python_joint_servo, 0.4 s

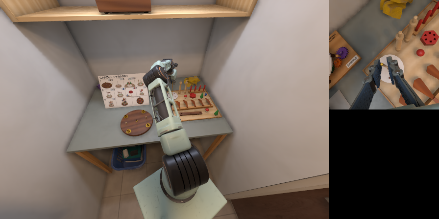R joints 13 72 -42 49 36 41 15, 699 -445 185, 29 -41 -86, -83 -56 -1, 17. Torso joints 435. Base. Camera -13 93 789, 57 -35 -74, -53 -85 0
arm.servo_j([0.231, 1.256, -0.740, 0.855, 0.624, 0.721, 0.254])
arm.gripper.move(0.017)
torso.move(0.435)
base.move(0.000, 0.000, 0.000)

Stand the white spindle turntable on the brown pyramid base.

arm.servo_j([0.234, 1.269, -0.739, 0.843, 0.624, 0.720, 0.262])
arm.gripper.move(0.000)
